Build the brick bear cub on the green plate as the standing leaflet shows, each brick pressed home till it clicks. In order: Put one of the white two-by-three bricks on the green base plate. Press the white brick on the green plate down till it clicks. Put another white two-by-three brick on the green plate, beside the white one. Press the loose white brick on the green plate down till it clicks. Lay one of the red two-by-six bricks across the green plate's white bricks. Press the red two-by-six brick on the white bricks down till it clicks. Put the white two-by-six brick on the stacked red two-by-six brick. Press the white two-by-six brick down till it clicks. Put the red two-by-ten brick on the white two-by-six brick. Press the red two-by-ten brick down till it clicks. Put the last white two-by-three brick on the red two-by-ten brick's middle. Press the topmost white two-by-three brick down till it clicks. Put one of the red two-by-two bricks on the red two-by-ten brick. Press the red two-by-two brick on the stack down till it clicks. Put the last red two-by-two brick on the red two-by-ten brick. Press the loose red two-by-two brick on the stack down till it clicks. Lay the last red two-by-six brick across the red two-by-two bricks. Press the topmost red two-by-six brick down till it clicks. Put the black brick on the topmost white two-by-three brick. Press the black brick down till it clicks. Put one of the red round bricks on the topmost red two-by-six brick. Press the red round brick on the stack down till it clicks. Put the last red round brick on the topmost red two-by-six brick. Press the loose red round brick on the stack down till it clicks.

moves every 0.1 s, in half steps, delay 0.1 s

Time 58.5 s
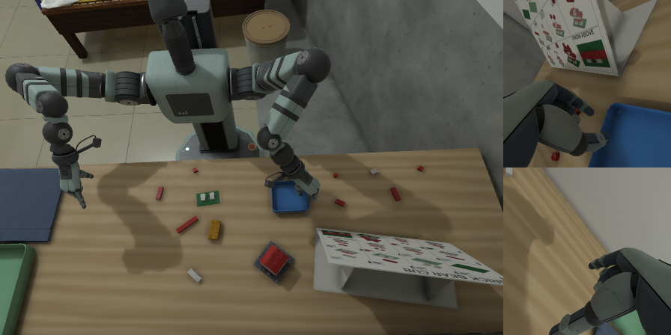C565 R365718337500600495501495400061t513489603i513589604m505537562r491533555e322677413 L540746341504600494412506547016t513480605i513441605m505464562r492466556e536661402

L608498506500470500500e514508511
L609496504500470500500
L609496504500470500500
L608500506502470501500
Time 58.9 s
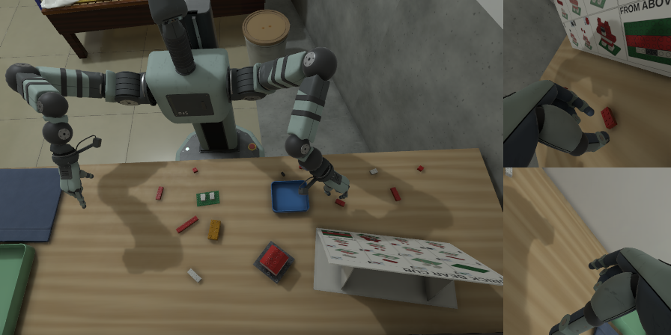C565 R365718337500600495501495400061t513489603i513589604m505537562r491533555e322677413 L561746342505600496404506529016t513480605i513441605m505464562r492466556e539663404

L608500506503470499500
L607498505501470498500
L605498504500470500500
L605498504500470500500
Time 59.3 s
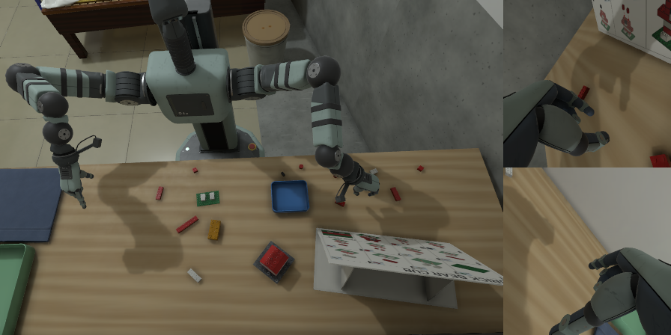C565 R365718337500600495501495400061t513489603i513589604m505537562r491533555e322677413 L587746343505600499400505504016t513480605i513441605m505464562r492466556e542669400

L603498503500470500500
L590500501500474500500
L575502501500476500500
L555504502499480497500
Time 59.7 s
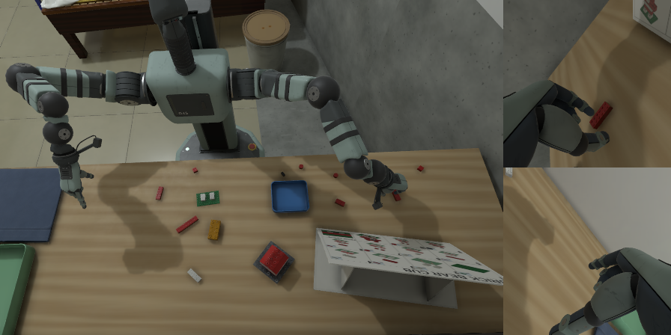C565 R365718337500600495501495400061t513489603i513589604m505537562r491533555e322677413 L605747343504600501401504486016t513480605i513441605m505464562r492466556e542676392

L535506501499484497500
L515502501500490500500
L504500502
hold
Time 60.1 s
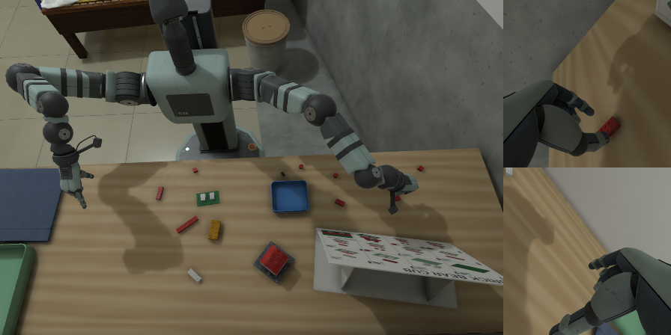C565 R365718337500600495501495400061t513489603i513589604m505537562r491533555e322677413 L612748343504600502403504476016t513480605i513441605m505464562r492466556e540685384

L498498504
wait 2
R497500501
L497496501
hold
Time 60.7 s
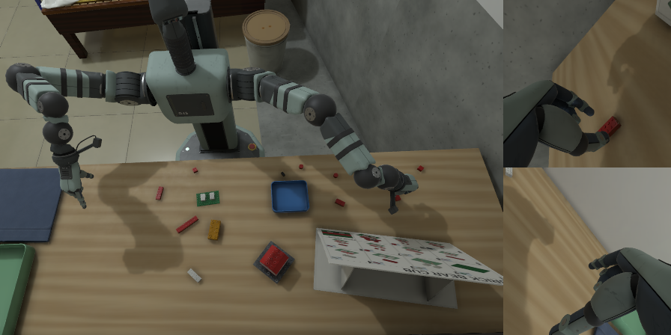C565 R365718337500600495501495400061t513489603i513589604m505537562r491533555e322677413 L612748343504600502403505476016t513480605i513441605m505464562r492466556e540685384

hold
hold
L500506509
L502514514
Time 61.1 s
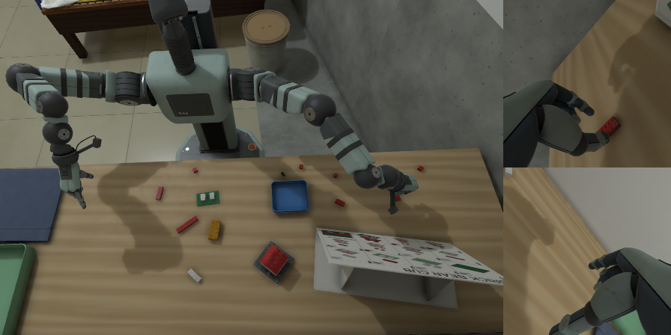C565 R364718337500600495501495400061t513489603i513589604m505537562r491533555e322677413 L612748344504600502403505476016t513480605i513441605m505464562r492466556e540685384

L503522517498498499500
L503526517
L503528512
L501524507
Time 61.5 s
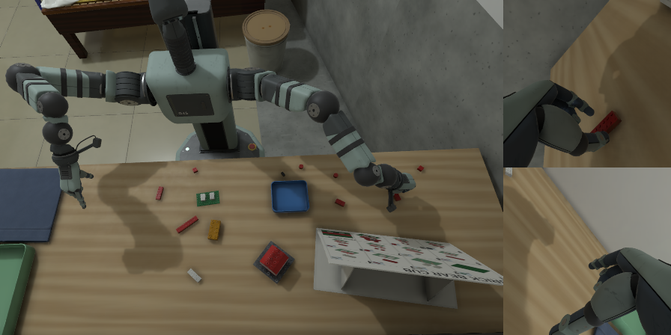C565 R365718337500600495501495400061t513489603i513589604m505537562r491533555e322677413 L612753346505600501403505475016t513480605i513441605m505464562r492466556e543685386

L500518504
L498512504
L499506502
hold
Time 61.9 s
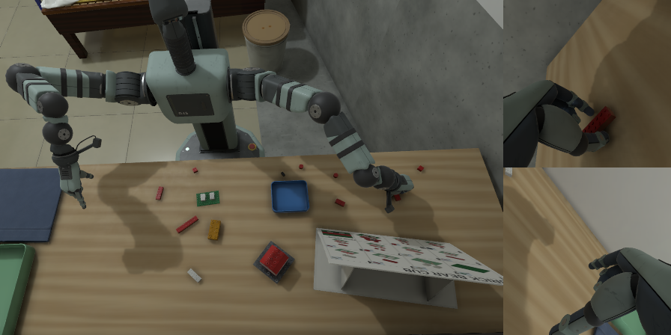C565 R365718337500600495501495400061t513489603i513589604m505537562r491533555e322677413 L613757347505600501403505475016t513480605i513441605m505464562r492466556e544686387

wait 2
Lt500498500i499501500
Lt500494499i500505499m500500499r500500499
Lt500493499i500506499m500500497r500500497
Lt501494499i501506499
L499498502t500496499m500500497
